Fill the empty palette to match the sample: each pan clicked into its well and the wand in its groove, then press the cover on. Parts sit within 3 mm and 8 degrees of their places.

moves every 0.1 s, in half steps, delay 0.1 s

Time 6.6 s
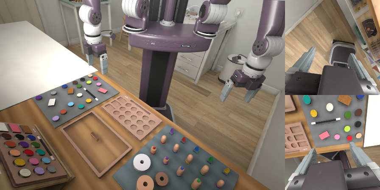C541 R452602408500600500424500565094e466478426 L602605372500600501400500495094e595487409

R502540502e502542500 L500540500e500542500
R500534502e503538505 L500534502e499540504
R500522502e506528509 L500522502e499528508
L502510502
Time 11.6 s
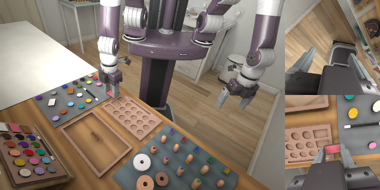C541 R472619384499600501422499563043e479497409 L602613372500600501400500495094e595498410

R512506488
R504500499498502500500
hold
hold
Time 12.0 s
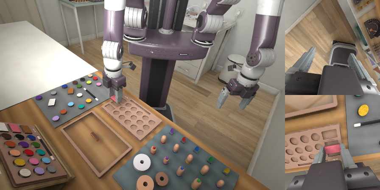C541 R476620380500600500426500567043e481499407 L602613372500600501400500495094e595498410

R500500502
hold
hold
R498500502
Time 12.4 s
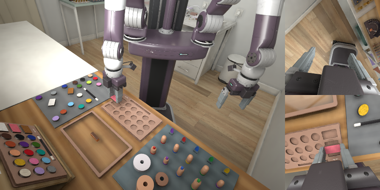C541 R476620380500600500426500568043e481499407 L602613372500600501400500495094e595498410

hold
hold
hold
R504516503
R508532501
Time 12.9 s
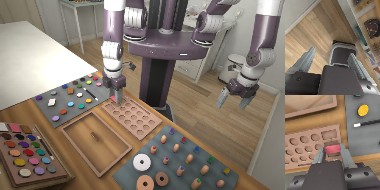C541 R476621380500600500426500568043e481499407 L602613372500600501400500495094e595498410

R506532501500498500500
R502520500
R502514502
R500512502
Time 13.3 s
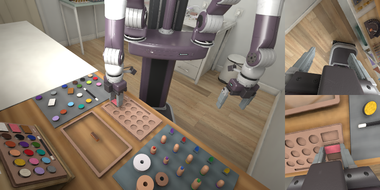C541 R477627380500600500426500567043e481504403 L602613372500600501400500495094e595498410

R500508500
hold
hold
R500500500500500500514
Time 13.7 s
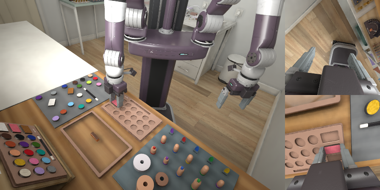C541 R477628380500600500426500567043e481505402 L602613372500600501400500495094e595498410

R500498500500500500510
hold
R500494502
R499486504
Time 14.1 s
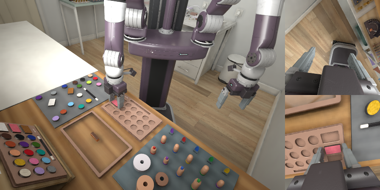C541 R477628380500600501426500567053e481505402 L602613372500600501400500495094e595498410

R497478504498502502500
R487468504498508502500
R470460509500514500500
R442462516500518500500
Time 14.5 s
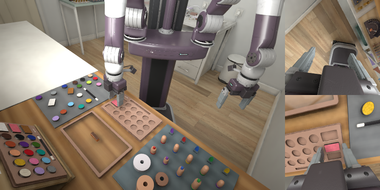C541 R476624380500600500427500569053e481502405 L602613372500600501400500495094e595498410

R419468524500522500500
R408476528502524500500
R403480530502524500500
R401486529502524500500
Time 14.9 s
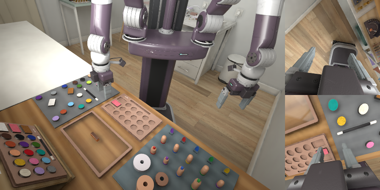C541 R461617384500600500438500579053e472497411 L602613372500600501400500495094e595498410

R401490529500524502500
R401498529500524502500
R403502530502524502500
R404506528502524502500
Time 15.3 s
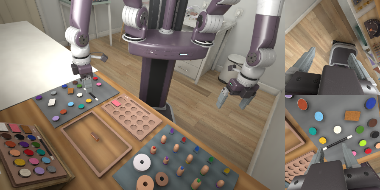C541 R441615390501600499452501588053e460497417 L602613372500600501400500495094e595498410

R406510528502524502500
R421518525500522502500
R444520517500518502500
R472512509
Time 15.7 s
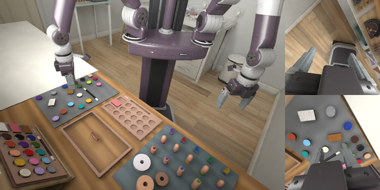C541 R422618395501600500468500595053e449502420 L602613372500600501400500495094e595498410

hold
hold
hold
hold
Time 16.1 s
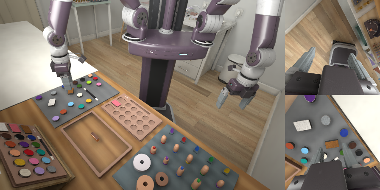C541 R418620396500600500472500596053e446504421 L602613372500600501400500495094e595498410

hold
hold
R502498500
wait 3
R504518501
R504536501
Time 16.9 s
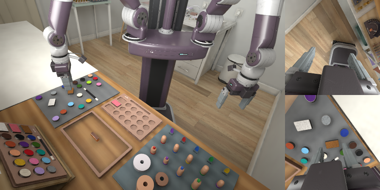C541 R418620396500600500472500596053e446504421 L602613372500600501400500495094e595498410

R504538501
R502524500
R502512502
R502502502
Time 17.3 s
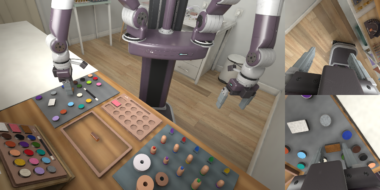C541 R419627396500600500472500596053e444508418 L602613372500600501400500495094e595498410

hold
hold
R500498500500500500460
R500498500500500500460
R502498502500500500460
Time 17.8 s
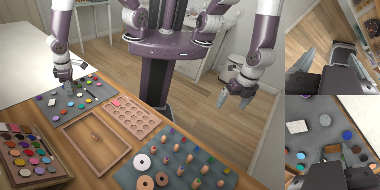C541 R419627396500600500472500596053e444509418 L602613372500600501400500495094e595498410

hold
hold
hold
R500498500500500500460
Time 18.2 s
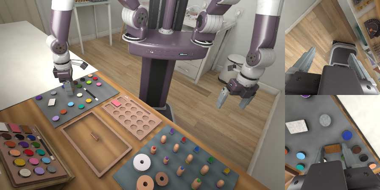C541 R419627396500600500472500596043e444509418 L602613372500600501400500495094e595498410

R500498500500500500490
R502496502500500500490
R502488502500500500490
R504478501
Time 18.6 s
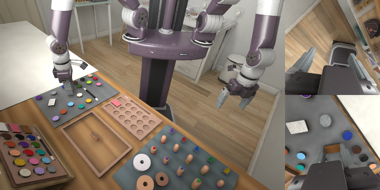C541 R419627396500600500472500596043e444509418 L602613372500600501400500495094e595498410

R516466499500494500500
R535460498500486500500
R564462493500480500500
R589470489500478500500
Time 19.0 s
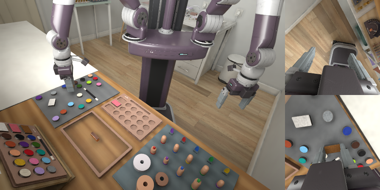C541 R422621395500600500467500594043e448504419 L602613372500600501400500495094e595498410

R604476486500476500500
R608482487500476498500
R610486487500476498500
R608492487500476498500
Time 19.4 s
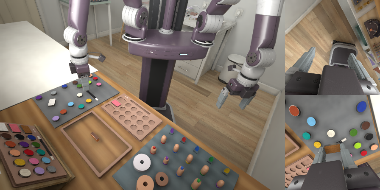C541 R442616392499600500452499588043e461497417 L602613372500600501400500495094e595498410

R606498486498476498500
R608504487499476496500
R608508487501478496500
R604512488500478498500
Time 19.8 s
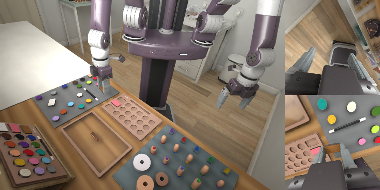C541 R464616389499600500438499578043e474494414 L602613372500600501400500495094e595498410

R583518490498478498500
R560520494498482498500
R531514497500490498500
hold
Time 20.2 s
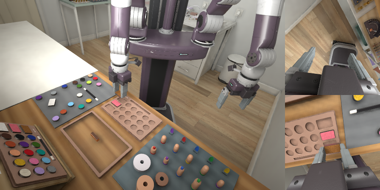C541 R482619387499600500427499568043e485496410 L602613372500600501400500495094e595498410

R502500500
hold
R500502502
R500518500
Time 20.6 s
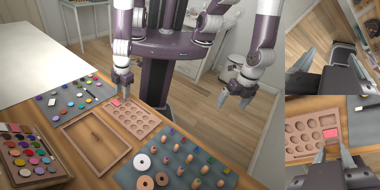C541 R483620387500600500426499567043e486497409 L602613372500600501400500495094e595498410

R500532500
R500532502
R500522502
R500516502
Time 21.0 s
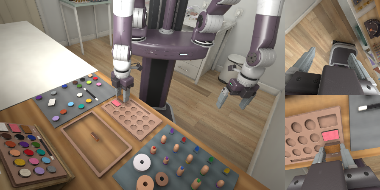C541 R483626386500600501426499567043e485501406 L602613372500600501400500495094e595498410

R500512502
R500510502
R502508500500500500500
hold
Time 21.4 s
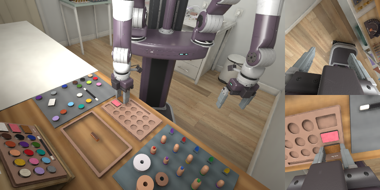C541 R483628387500600500426499567043e485504404 L602613372500600501400500495094e595498410

hold
R502498500498500498514
R502496498498500498510
hold
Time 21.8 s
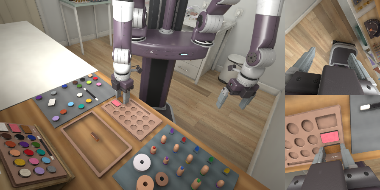C541 R483628387499600500426499567056e485504404 L602613372500600501400500495094e595498410

R500494502
R500488502
R502482498
R519486485
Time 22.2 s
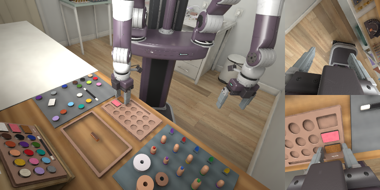C541 R483627386500600500426500567053e485503405 L602613372500600501400500495094e595498410

R533496473
R528508479
R512514492
R502510500
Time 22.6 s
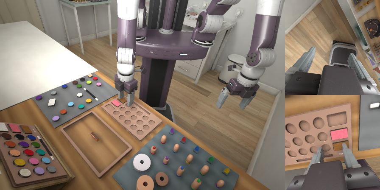C541 R488626383500600500426500567053e489503404 L602613372500600501400500495094e595498410

R500502502
R500488502
R498476502500502500500
R486466500500506500500
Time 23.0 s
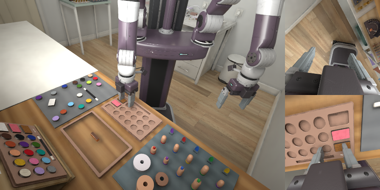C541 R488627382500600500426500567053e489503403 L602613372500600501400500495094e595498410

R468464498500510500500
R440466495500514500500
R414470493500518500500
R402476491500520500500
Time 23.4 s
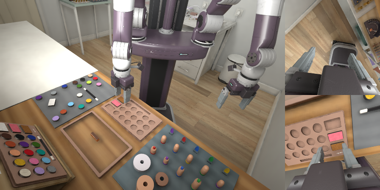C541 R484621382500600500429500571053e485498408 L602613372500600501400500495094e595498410

R396480492500520502500
R396484492500518502500
R397488494502518502500
R398490492502518502500
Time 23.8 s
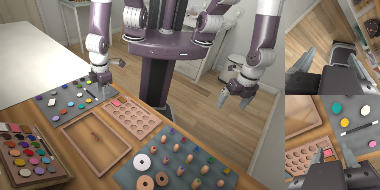C541 R461616379501600500441501581053e472497411 L602613372500600501400500495094e595498410

R398494492500520502500
R396498492500520502500
R396502492500518502500
R398504492500518502500
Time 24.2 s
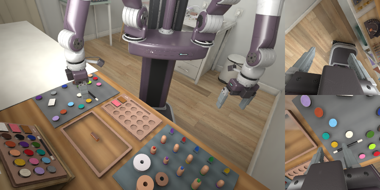C541 R442614378501600500451501587053e461501412 L602613372500600501400500495094e595498410

R398506492500518502500
R396510492500520502500
R400514492502520502500
R420518494501516504500
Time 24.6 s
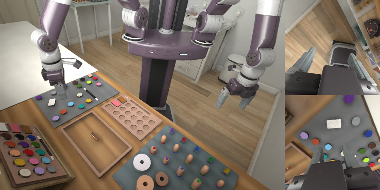C541 R418616376501600500465501594053e449508412 L602613372500600501400500495094e595498410

R442518496499512504500
R470512497498508502500
hold
hold
